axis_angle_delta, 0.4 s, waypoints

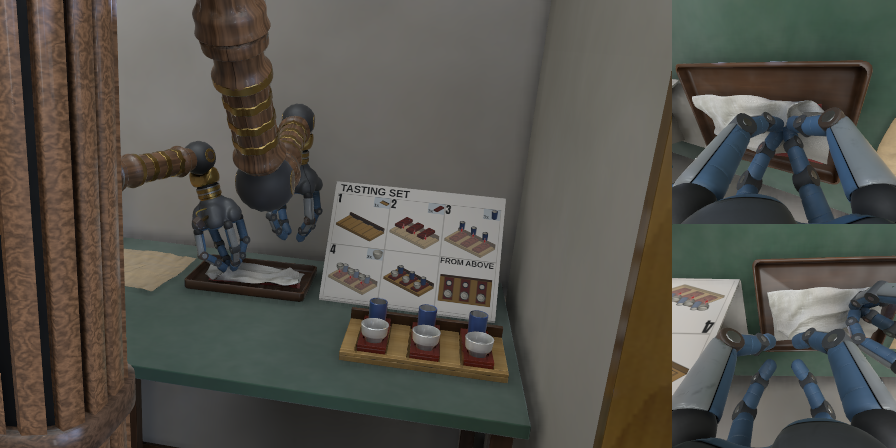R 732 -221 134, 1 -1 -100, 70 71 0, 40, tips 0 -30 179, 30 0 179, 0 30 179, -30 0 179. L 687 -71 42, 0 -31 -95, -71 67 -22, 8, tips 0 18 175, 14 0 177, 4 -10 173, -4 4 181. Base. Camera -776 -558 617, 95 14 -28, 17 -98 6

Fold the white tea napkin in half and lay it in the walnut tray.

right position: 0.0 0.0 0.0; rotation: -0.04 0.99 0.15 0.1; gripper: 4.1; thumb: 0.0 -0.1 0.0; index: 0.0 0.0 0.0; middle: 0.0 0.0 0.0; ring: 0.0 0.0 0.0
left position: -0.6 0.2 0.5; rotation: 0.68 -0.24 0.69 0.7; gripper: 0.0; thumb: 0.0 -1.8 -1.2; index: -3.4 -0.1 -2.6; middle: -0.4 2.6 -2.0; ring: 4.5 -0.4 -3.5
base: 0.0 0.0 0.0
